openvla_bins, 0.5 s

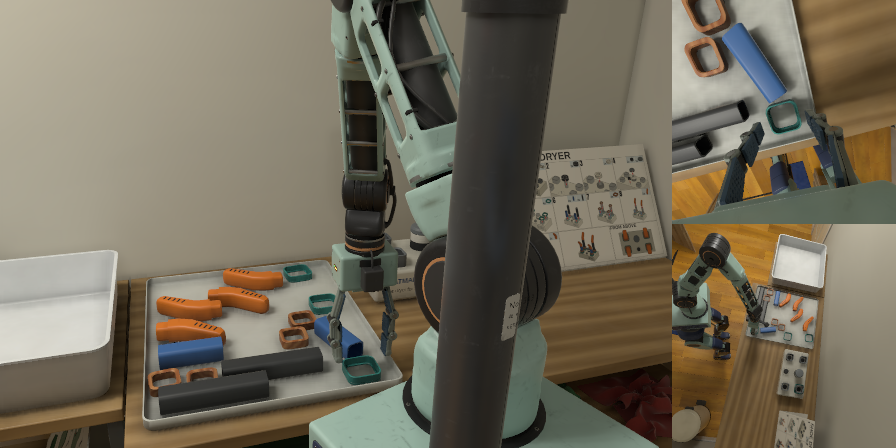R 45 208 999, -1 94 35, 97 -9 25, 74. Base. Camera 608, 1 -94 -35

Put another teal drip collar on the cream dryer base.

128 149 136 128 127 128 136 128 128 128
